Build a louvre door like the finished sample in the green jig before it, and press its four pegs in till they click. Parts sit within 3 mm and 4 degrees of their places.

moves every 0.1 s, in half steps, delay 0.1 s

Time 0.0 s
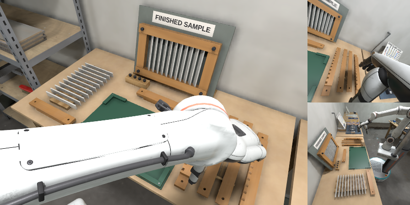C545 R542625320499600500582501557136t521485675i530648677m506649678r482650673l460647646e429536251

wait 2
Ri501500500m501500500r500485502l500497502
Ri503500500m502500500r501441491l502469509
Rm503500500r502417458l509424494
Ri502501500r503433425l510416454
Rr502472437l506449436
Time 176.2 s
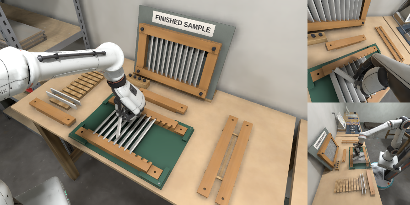C545 R473663390454589505589546493000t521555676i534576678m510577678r486560580l469560573e420554301

R594500430498538514500
R594502430498538514500
R591504431500538513500
R578506442499532512500
R560510454499524507500
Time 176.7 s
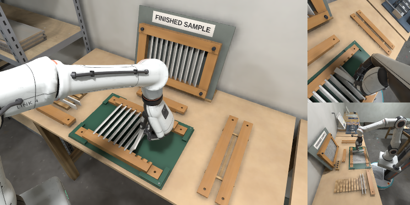C545 R497663373447582523574558465000t521555676i534576678m510577678r485561579l469560573e430556301

R538514469498516505500
R519512484499508503500
R506508495
R501504497
Rt505529488m498485492
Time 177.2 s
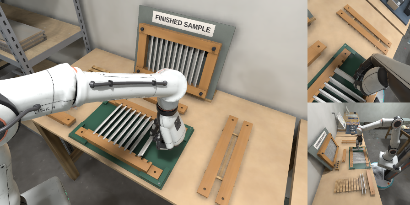C545 R502666369446580527569560460000t521555676i534576678m510577678r485561579l469560573e433557302

R499498498499500498500
hold
hold
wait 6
R497500499
hold
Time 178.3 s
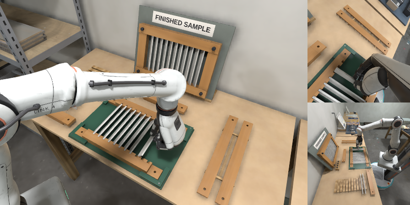C545 R502666369447580527570559460000t521555676i535576678m510577678r485561579l469560573e433557302

R497498499
hold
hold
R496500497
R496502497499502498500
R495502498497502499500t506529488
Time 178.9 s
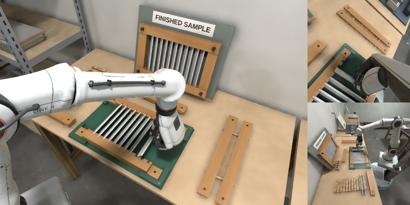C545 R502667369447581527570559459000t521555676i535576678m510577678r485561579l469560573e433557302

R496502500497502499500
R496504502497502499500
R495506503
R496506505
R497504504
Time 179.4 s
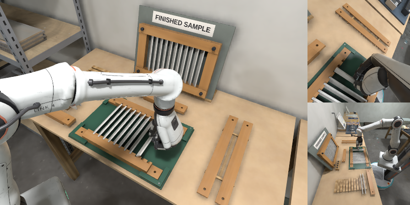C545 R501668370448581526569558457000t522555676i535576678m510577678r485561579l469560573e433557303

R499504503
R496504502502500499500
R493506499504500498500
R491506500504502498500
R489510501
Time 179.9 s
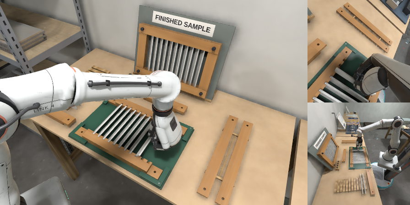C545 R499670371449581528569558458000t522555676i535576678m510577678r485561579l469560573e432557303

R489510501504502498500
R489512501
R487512502502502499500
R489510505
R493508504
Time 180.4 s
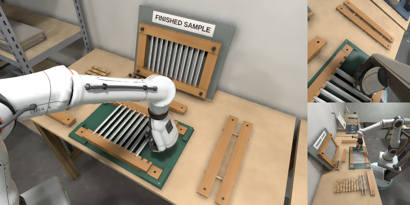C545 R497673372450581530569558458000t522556676i535576678m510577678r485561579l469560573e431556303

R496504500
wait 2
Rt503515495i498493497m499492496
Rt500499500i500499500m500499500
Ri500501500m500501500
Rt500499500i500502500m500502500
Rt500499500i500502500
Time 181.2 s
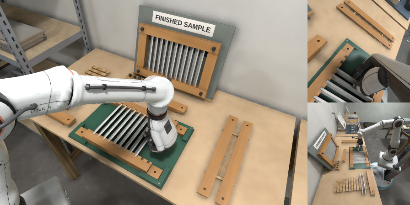C545 R496674372450581530569558457004t521553677i535578678m510579678r485561579l469560573e432556303

Ri500502500m500502500
Rt500499500
Ri500501500r500500501l500500501
Ri499501500m499501500r501496504l500500504
Rr500497509l501497507
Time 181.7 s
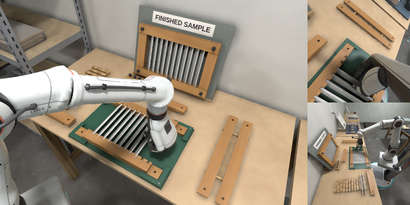C545 R496674372450581530569558457007t521552677i535580678m510581678r486559581l468560574e432556303

Rr500499506l502495506
Rr500500504l501498506
Rr500500503l501499504
R501496497r500500503
R503494496r500500503l500500502
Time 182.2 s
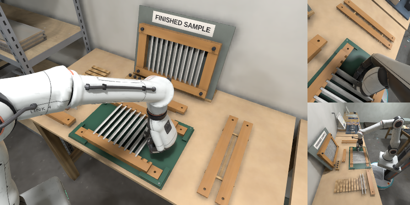C545 R496674372450581530569558457008t521552676i534581678m509581678r486557590l470555583e431556303

R506486495r500500503
R512474492499498498500r500500503
R503466496498494496500l501500501
R484464508500488496500
R458472528498478492500
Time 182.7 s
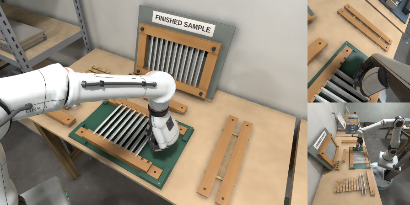C545 R497667372450583527573556461008t521552676i534581678m509581678r486557594l470556585e429555301

R432482543499470489500
R412492556498464487500
R403496561499460485500
R401498562499460485500
R401496562499460485500
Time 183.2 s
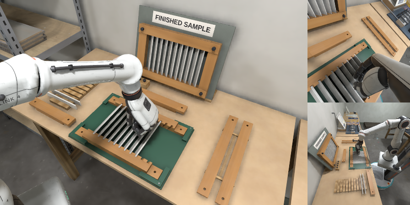C545 R475666386456589509588545486008t521552676i534581678m509581678r486557594l470556585e420554300

R401496562499460485500
R403496561500462487500
R402498559501462488500
R400498560503460487500
R400498560505460488500
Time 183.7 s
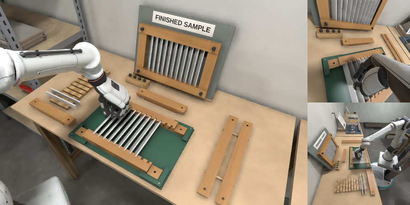C545 R448665402470595493593531521008t521552676i534581678m509581678r486557594l470556585e414554302

R401498557508462489500
R403498556511462490500
R405498555511460490500
R403498556511460490500
R402500554512460492500
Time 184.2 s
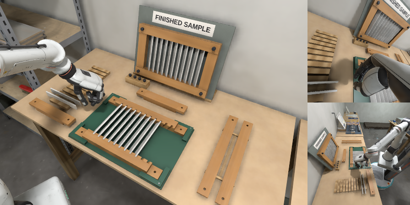C545 R422665418485598491581517556008t521552676i534581678m509581678r486557594l470556585e409554306

R402498554512460492500
R404498553512460492500
R406498553512462492500
R416500547512466492500
R434500538511474495500
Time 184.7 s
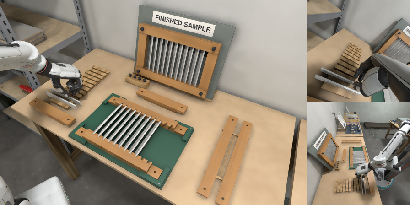C545 R397666433498600496557504582008t521552676i534581678m509581678r486557594l470556585e403556312

R461500524506484499500
R480500513504490500500
hold
hold
hold
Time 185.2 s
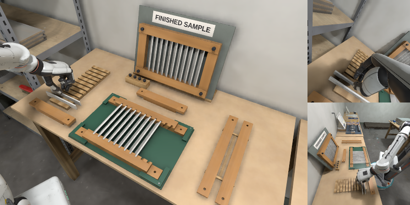C545 R391666437500600499549501587008t521552676i534581678m509581678r486557594l470556585e402557314

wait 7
R502498499
hold
hold
hold
R501506497
R501512497
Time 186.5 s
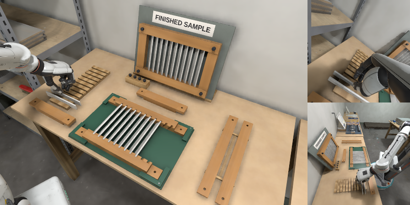C545 R391666437499600499550501587008t521552676i534581678m509581678r486557594l470556585e402557314

R502520499
R502522499498500501500
R501522497
R502516499
R500512500
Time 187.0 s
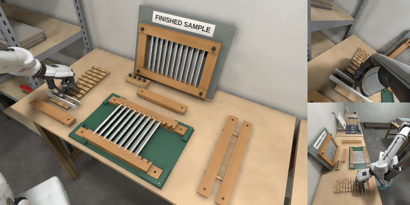C545 R392672437499600498550502587008t521552676i534581678m509581678r486557594l470556585e401558317

R500506500
R499502498
hold
R501498497
hold
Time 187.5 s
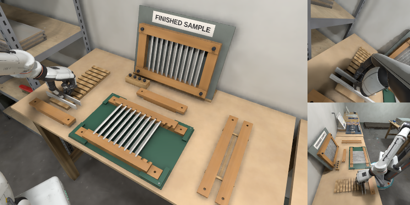C545 R391673437499600498550502587008t521552676i534581678m509581678r486557594l470556585e401558317

Rt500502500i500497500m500496500
Rt500505500i500494500m500494500
Rm500494499
Rt500504499i499497499m500497499
Rt502516494i498493497m499493496r500500497l500500497
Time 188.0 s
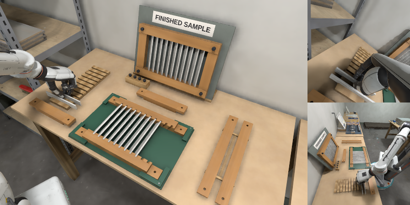C545 R392673437499600498550502587003t521553677i534577679m509577679r486557594l470556585e401558317

Rt503527489i497489495m499488493r500500496l501500496
Rt503529488i497486494m499487492r500500496
R501494497t503529488i497485494m499486493r500500496l501501496
R502488499r500500496
R502476499r500501496l501501497
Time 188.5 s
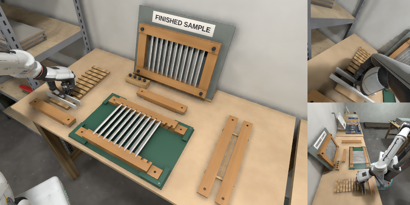C545 R392673437499600498550502587000t521556676i534577678m509577678r486557588l470556579e401558317

R503466496r500501496l500501497
R515460490498506501500
R530460480497512504500r499501496l500501497
R553470468495520507500
R574484456493526508500r499501497l500501497
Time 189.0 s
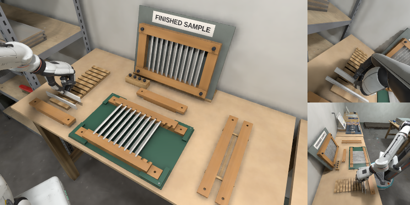C545 R396664434497600497555504584000t521556676i534576678m510577678r486558582l470558575e404556311

R587494451491532509500
R594498446489534510500r500502498
R595500445489534510500
R595500445489536510500
R595498445489536510500
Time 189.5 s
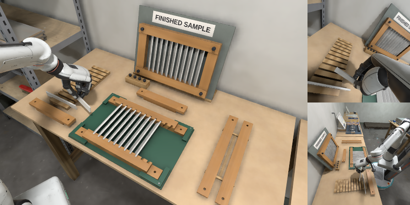C545 R419663420485599492576516563000t521556676i534576678m510577678r486560579l469559572e409554303

R593498444488534508500
R596500442488536508500
R594500443489534510500
R596500442490536512500
R595500440492536511500
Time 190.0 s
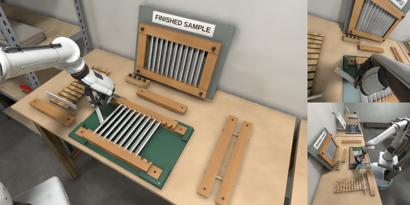C545 R444662405471595491590530533000t521556676i534576678m510577678r486560579l469559572e413553300

R593502441494534510500
R595502440497534511500
R595500440499534512500
R594500438499534512500
R593500437499534512500
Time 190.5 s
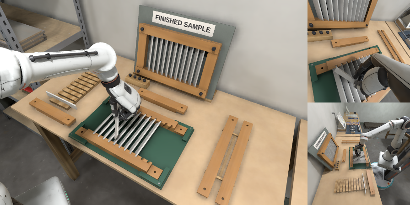C545 R469662390458591501591542502000t521556676i534576678m510577678r486560579l469559572e419553299

R591500440499534512500
R594500438500536513500
R593502439500534513500
R590502439499534512500
R584504444499532512500
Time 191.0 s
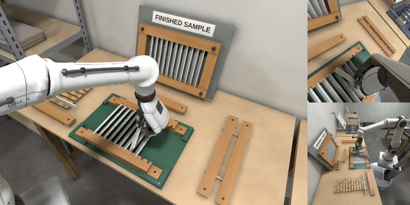C545 R494663375448584517580554474000t521556676i534576678m510577678r486560579l469559572e428555301

R569508454500526509500
R550512466498518505500
R528512479499510503500
R511512490
hold
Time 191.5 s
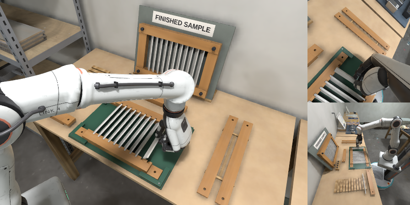C545 R508665366446580527569560460000t521556676i534576678m510577678r486560579l469559572e436558302

hold
R497498499499500498500
hold
hold
hold
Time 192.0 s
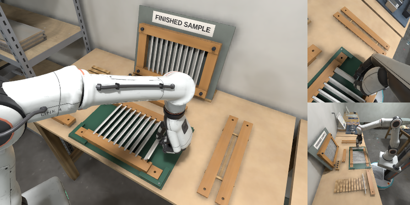C545 R508666366447580527570559460000t521556676i534576678m510577678r486560579l469559572e436558302

hold
hold
hold
Rt504528488r499501500
hold
R497498499
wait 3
R497500499
R496502500499502498500
R494504501
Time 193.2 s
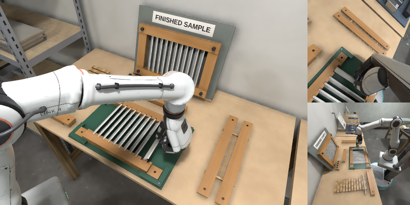C545 R507666366447580527570559459000t522556676i534577678m510577678r485561580l469559572e435557302

R494504501496502497500
R496506500
R496506502
R497504504
R497504504
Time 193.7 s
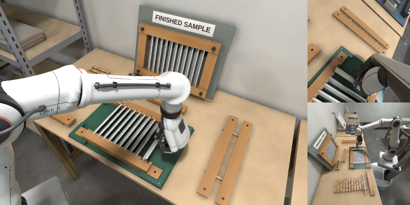C545 R506668367449582526570557457000t522556676i534577678m510577678r485561580l469559572e435558303

R496504502
R494504501
R494506501502500499500
R493508499504502498500
R490510498504502498500
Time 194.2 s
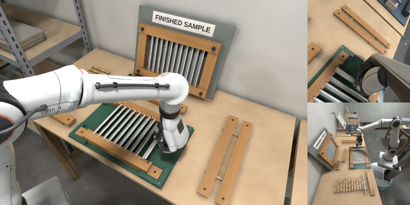C545 R505670368449582526570557458000t522556676i534577678m510577678r485561580l469559572e435557303

R487510500504504498500
R488510504
R488512504
R490510503
R492508502
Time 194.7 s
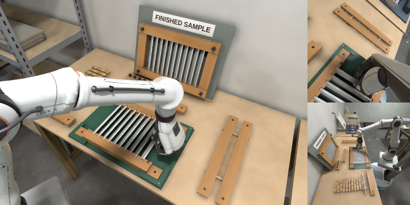C545 R502673369450582529570558457000t522556676i534577678m510577678r485561580l469559572e434557303

R496504500
hold
hold
hold
Rt502514495i498492497m499492496
Rt500501500i500499500m500499500
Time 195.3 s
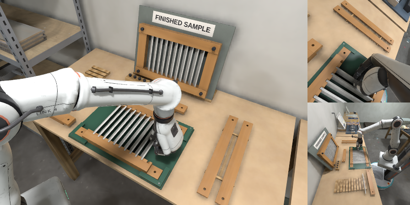C545 R502674369450582529570558457000t522556676i534577678m510577678r485561580l469559572e434557303

Rt500499500i500501500m500501500
Rt500499500i500502500m500502500
Rt500499499i500502499m500502499
Ri500502500
Rm500501500
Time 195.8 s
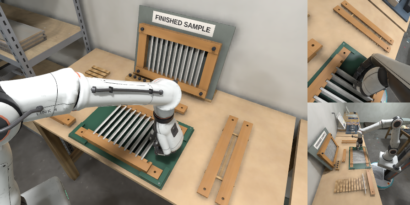C545 R502674369450582529570558457006t522553676i535580678m510580678r485561580l469559572e434557303

hold
Rm500501500r500500501l500500501
Rr501500501
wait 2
R501494497
R504490495r499500500
R510480493t500500501i500501500m500501500r499499502l500499502
R510470493501498497500i499501500r499500505l501497504
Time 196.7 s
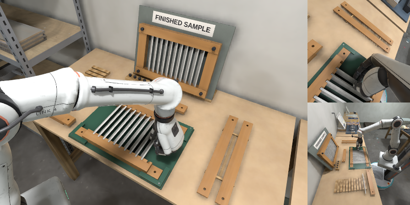C545 R503672369450582529570558457007t522553676i535581678m510581678r486560581l468559574e434557302

R496466500500492496500t500500501m499500500r500499506l501499503
R477468512499486494500r500499504l502497505
R447476529498478492500t500499500r500500503l502497504
R423484544499470489500i500499500r500500503l501498504
R411492550498466487500r500500503
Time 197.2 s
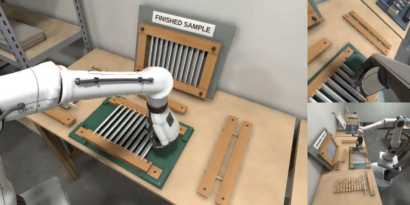C545 R494666374452585520580552469008t522552676i534582678m509582678r486559589l470554581e426555300

R404496553498464487500r500500503l500500502
R404498553500464487500l500501502
R404498553500464487500r500499502
R402496554498462487500l500501502
R401498553498464487500r500499501
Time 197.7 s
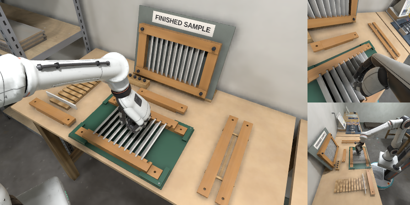C545 R468665388461592502592540498008t522552676i534581678m509581678r486558592l469555584e417553297

R401496553501464488500r500499501
R401496553501464488500r500499501
R403498552503464489500l501500500
R403500552506462490500
R402498550509462491500
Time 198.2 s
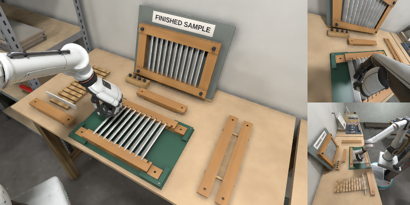C545 R442665402474596491591527531008t522552676i534581678m509581678r486557594l470555585e412553298

R402498550509464491500
R402498550509464491500
R404498549510464493500
R405498546510464493500
R403500547512464492500
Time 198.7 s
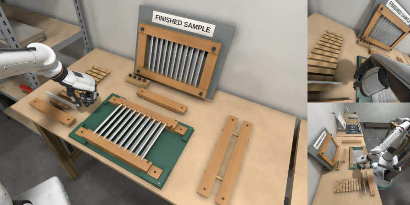C545 R416665415488599491577515562008t522552676i534581678m509581678r486557594l470555585e408553302

R402498550512464492500
R404498549510464493500
R413500544510466493500
R427500537509472495500
R450500525507480496500
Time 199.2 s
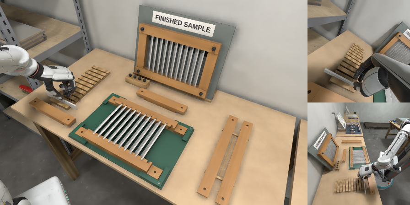C545 R392666428499600497555503584008t522552676i534581678m509581678r486557594l470555585e403555309

R471500515505488497500
R489500505503494501500
R499498503
hold
R502498499
